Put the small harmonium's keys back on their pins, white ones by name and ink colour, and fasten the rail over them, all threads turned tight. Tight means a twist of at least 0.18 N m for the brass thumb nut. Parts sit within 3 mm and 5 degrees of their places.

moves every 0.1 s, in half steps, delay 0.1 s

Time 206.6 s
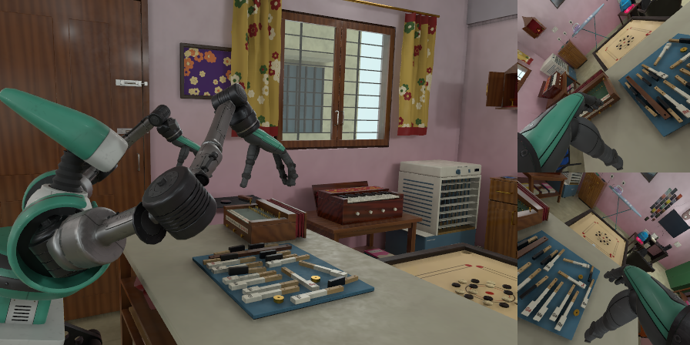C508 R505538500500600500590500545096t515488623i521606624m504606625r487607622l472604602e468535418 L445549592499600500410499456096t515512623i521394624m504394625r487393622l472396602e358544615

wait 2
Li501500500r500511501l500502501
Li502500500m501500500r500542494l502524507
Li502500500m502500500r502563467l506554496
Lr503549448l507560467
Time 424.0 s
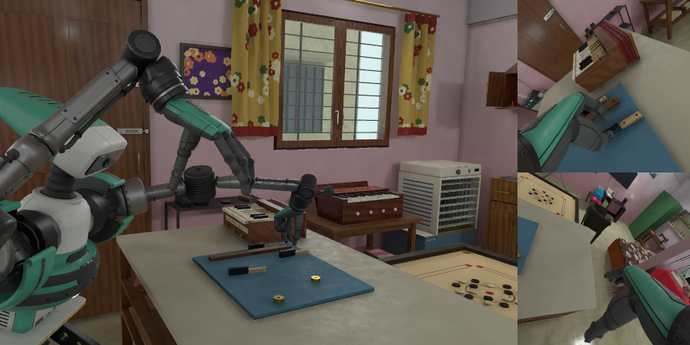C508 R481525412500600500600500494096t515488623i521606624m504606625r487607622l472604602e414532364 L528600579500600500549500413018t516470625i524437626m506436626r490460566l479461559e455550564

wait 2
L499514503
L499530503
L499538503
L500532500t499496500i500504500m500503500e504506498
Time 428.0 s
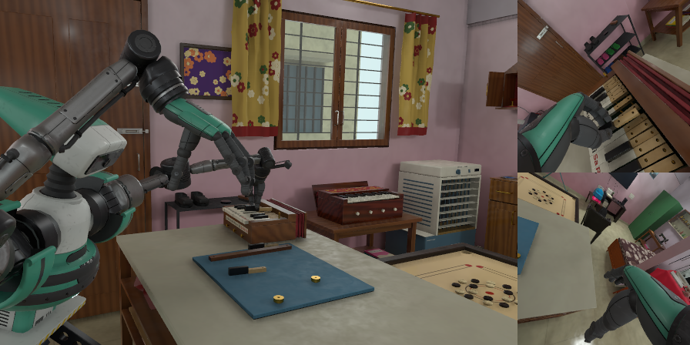C508 R481525412500600500600500494096t515488623i521606624m504606625r487607622l472604602e414532364 L497585647495600499541501409008t515465625i524442626m506441625r491459560l479460554e431547592

L505506502
L508508503502496499500
L506506504
L504504503
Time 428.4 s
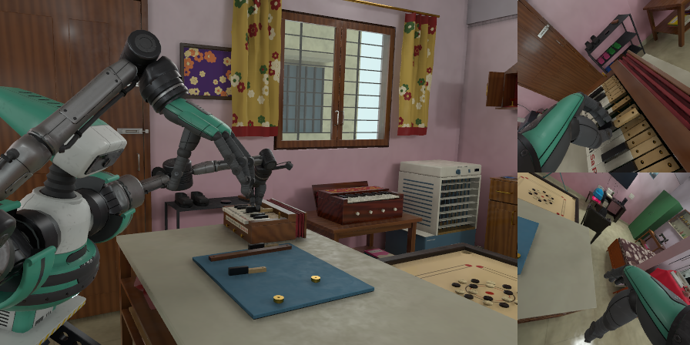C508 R481525412500600500600500493096t515488623i521606624m504606625r487607622l472604602e414532364 L499587648495600500543502410008t515465625i524442626m506441625r491459560l479460554e434547590

L500504500
L498504501
L499504503
L498506501500498500500
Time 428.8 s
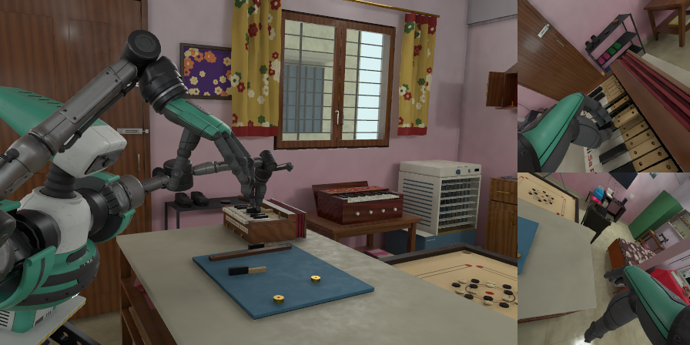C508 R481525412500600500600500494096t515488623i521606624m504606625r487607622l472604602e414532364 L499588648496600500543502410008t515465625i524442626m506441625r491459560l479460554e434548590

L499506498500496500500
L499506498
L502508499500498500500
L502510499
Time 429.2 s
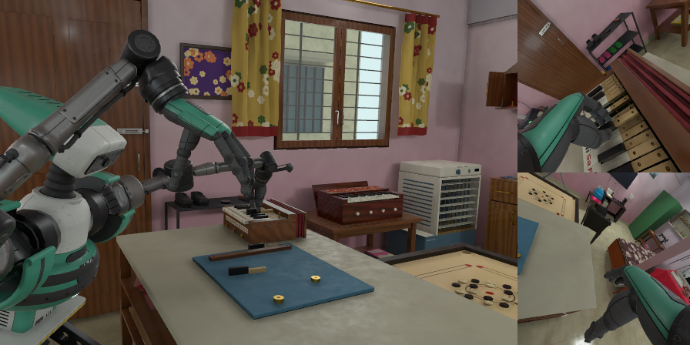C508 R481525412500600500600500494096t515488623i521606624m504606625r487607622l472604602e414532364 L499589648496600500545502411008t515465625i524442626m506441625r491459560l479460554e434548590

L500512500
hold
hold
hold
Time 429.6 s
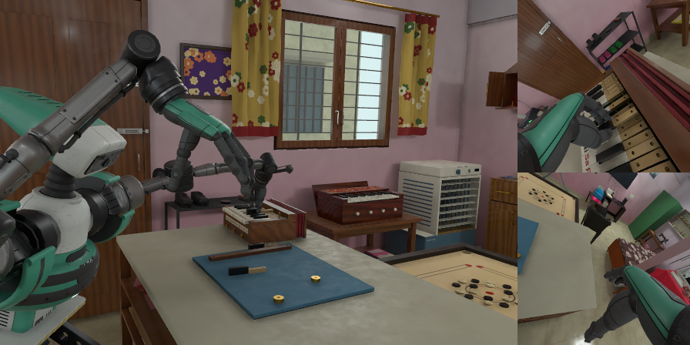C508 R481525412500600500600500494096t515488623i521606624m504606625r487607622l472604602e414532364 L499590648496600500545502411008t515465625i524442626m506441625r491459560l479460554e434549590

hold
hold
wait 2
L501498502496500497500
L499492503491500495500
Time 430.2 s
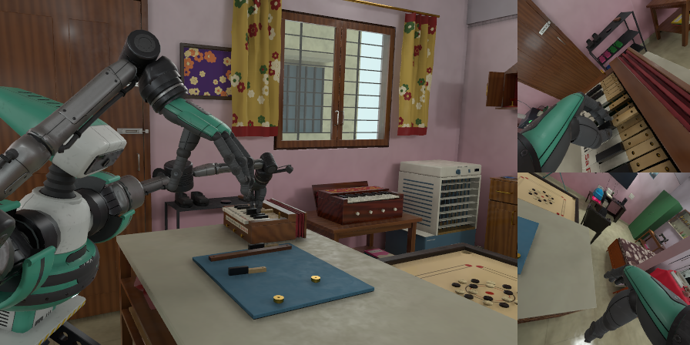C508 R481525412500600500600500493096t515488623i521606624m504606625r487607622l472604602e414532364 L499590648496600500545502411008t515465625i524442626m506441625r491459560l479460554e434549590

L496490502491500495500
L496490500493502494500
hold
hold
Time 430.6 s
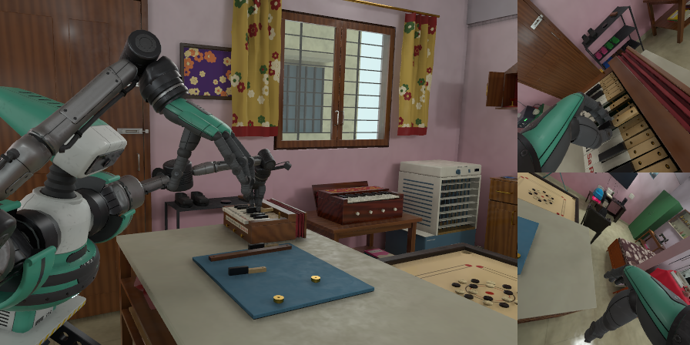C508 R481525412500600500600500494096t515488623i521606624m504606625r487607622l472604602e414532364 L498588648500600494544495411008t515465625i524442626m506441625r491459560l479460554e433548590

hold
hold
hold
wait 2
L500500500500500504500
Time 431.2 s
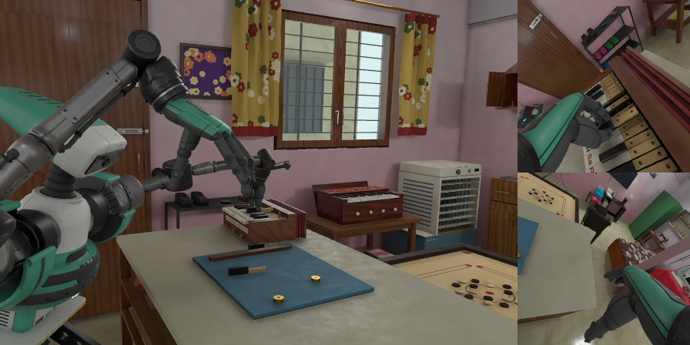C508 R481525412500600500600500494096t515488623i521606624m504606625r487607622l472604602e414532364 L498588648500600494544495411008t515465625i524442626m506441625r491459560l479460554e433548591

L503500501499500507500
L502500499499498507500
L502500499501498506500
L502502499
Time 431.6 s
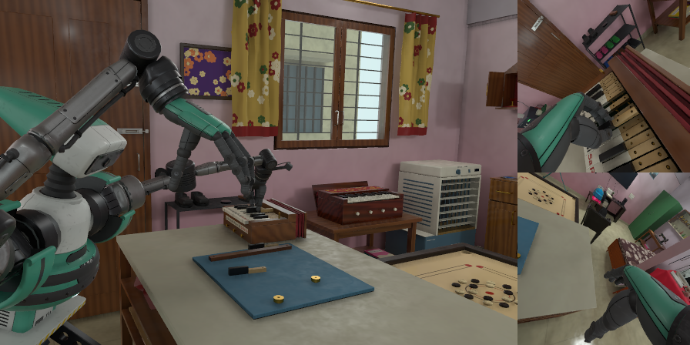C508 R481525412500600500600500493096t515488623i521606624m504606625r487607622l472604602e414532364 L499588648496600493545496411008t515465625i524442626m506441625r491459560l479460554e437548588

L500504500
L498504501
L496506502
L498506501
